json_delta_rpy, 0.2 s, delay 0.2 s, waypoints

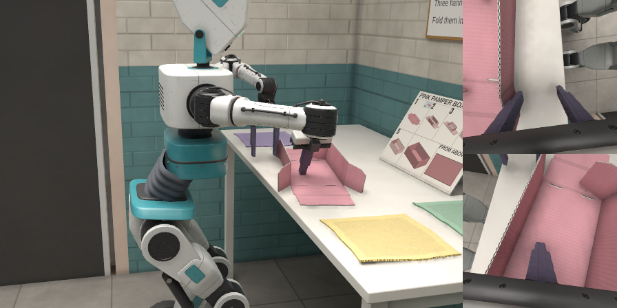R 413 -42 19, 0 43 -90, 100 0 0, 0. L 337 173 29, 0 0 -100, -100 -2 0, 75. Base. Camera -202 -1582 536, 22 94 -27, 97 -22 1

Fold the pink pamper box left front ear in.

{"right": {"position": {"x": 0.0, "y": -0.1, "z": -0.2}, "rotation": {"roll": -0.3, "pitch": -0.4, "yaw": -0.1}}, "left": {"position": {"x": 16.4, "y": -40.3, "z": 0.1}, "rotation": {"roll": -0.2, "pitch": 0.1, "yaw": -1.1}}, "base": {"forward": -0.4, "left": 0.0, "turn_left": 0.0}}
